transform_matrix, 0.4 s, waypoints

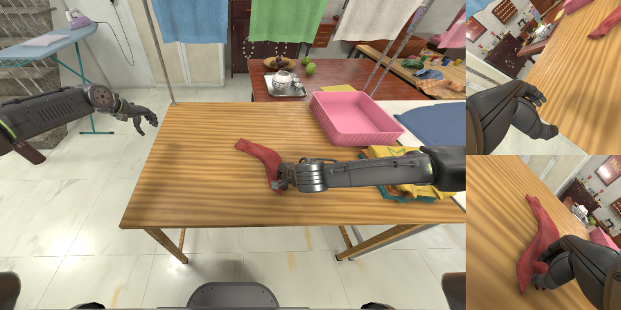R 460 -169 796, 1 -1 -100, 100 3 1, 22, tips 13 20 105, 17 55 106, 3 55 105, -10 56 102, -23 54 92. L 636 320 893, 0 0 -100, -87 50 0, 46, tips 12 -10 105, 18 -69 105, 3 -69 105, -11 -69 102, -23 -71 92. Base. Head 0 48. Camera 132 1 1306, 67 0 -75, 0 -100 0
right matrix: -0.034 0.999 0.006 0.460 0.999 0.034 -0.006 -0.169 -0.006 0.006 -1.000 0.796; gripper: 0.022; thumb: 0.013 0.020 0.105; index: 0.017 0.055 0.106; middle: 0.003 0.055 0.105; ring: -0.010 0.056 0.102; little: -0.023 0.054 0.092
left matrix: -0.497 -0.868 0.005 0.636 -0.868 0.497 -0.001 0.320 -0.001 -0.005 -1.000 0.893; gripper: 0.046; thumb: 0.012 -0.010 0.105; index: 0.018 -0.069 0.105; middle: 0.003 -0.069 0.105; ring: -0.011 -0.069 0.102; little: -0.023 -0.071 0.092
base: 0.000 0.000 0.000
head: 0.001 0.839

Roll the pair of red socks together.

right matrix: -0.034 0.999 -0.001 0.461 0.999 0.034 -0.007 -0.170 -0.007 -0.001 -1.000 0.793; gripper: 0.004; thumb: 0.013 0.031 0.104; index: 0.017 0.045 0.105; middle: 0.003 0.047 0.105; ring: -0.010 0.049 0.102; little: -0.023 0.046 0.092
left matrix: -0.497 -0.868 0.004 0.636 -0.868 0.497 -0.002 0.320 0.000 -0.004 -1.000 0.892; little: -0.023 -0.071 0.091
